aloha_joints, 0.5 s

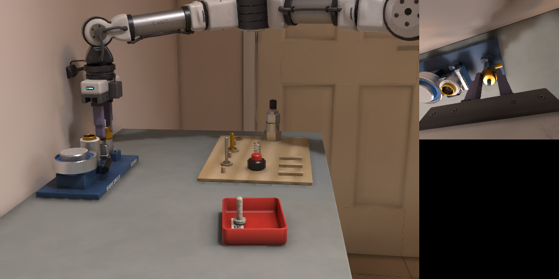R joints 32 92 -99 58 -83 83 -151, 902 -33 85, 0 0 -100, -5 -100 0, 31. Torso joints 662. Base. Camera 474 1037 360, 16 -95 -26, -99 -16 -2
[0.554, 1.602, -1.732, 1.017, -1.456, 1.446, -2.635, 0.28, 0.662, 0.000, 0.000, 0.000]

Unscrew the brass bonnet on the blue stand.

[0.563, 1.599, -1.727, 1.029, -1.462, 1.445, -2.814, 0.42, 0.662, 0.000, 0.000, 0.000]
